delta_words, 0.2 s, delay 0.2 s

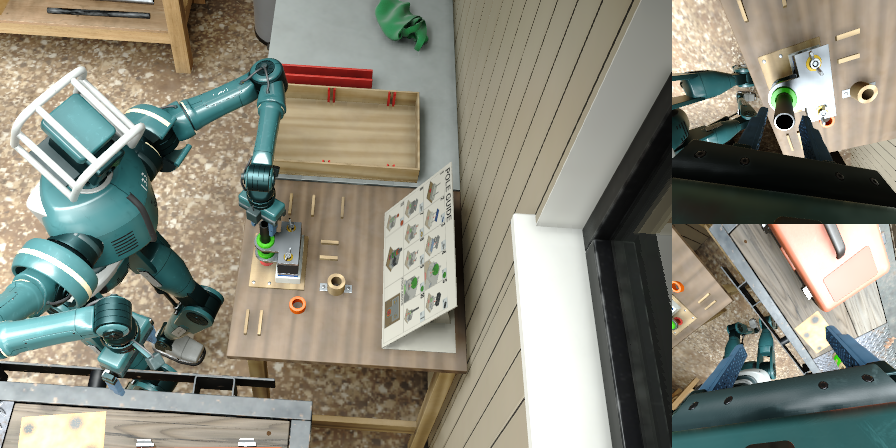R -345 1460 601, 0 100 0, -39 0 -92, 110. L -124 1686 1073, 0 100 0, 84 0 -54, 45. Base. Camera 1871, 3 84 54, 100 -4 0

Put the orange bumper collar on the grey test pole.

R right 0 L right 3 up 19 near 84 ccw 11 open 21 B500500500
